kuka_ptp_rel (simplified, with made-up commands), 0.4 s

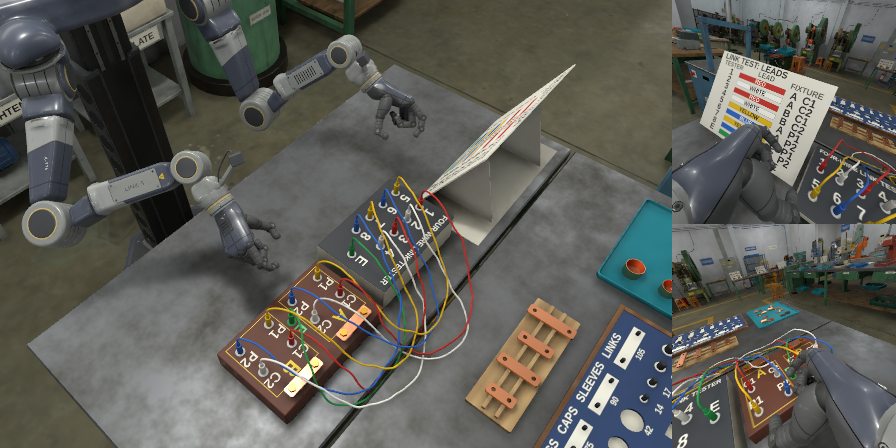R joints 36 57 -78 97 10 -71 117, 624 -99 158, 52 50 -69, 70 -71 0, 38, tips 14 10 115, 15 83 115, 6 44 75, -10 40 66, -21 39 59. L joints 5 34 20 97 8 -76 39, 619 312 183, 54 -48 -69, -66 -75 0, 38, tips 14 -11 114, 15 -84 116, 6 -44 74, -10 -40 66, -21 -39 60. Torso joints 554. Base. Camera 1149 -499 1058, -42 46 -78, 74 67 -1

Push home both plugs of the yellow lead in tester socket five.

R: PTP_REL {A1 6.49, A2 0.86, A3 2.01, A4 13.44, A5 0.76, A6 -14.35, A7 1.55}
R: GRIP(39.5)
R: SET_thumb({thumb_x 1.0, thumb_y 0.0, thumb_z -0.1})
L: PTP_REL {A1 3.52, A2 1.69, A3 1.76, A4 10.21, A5 -3.59, A6 -10.63, A7 2.19}
L: GRIP(39.5)
L: SET_thumb({thumb_x 1.2, thumb_y 0.9, thumb_z 0.8})
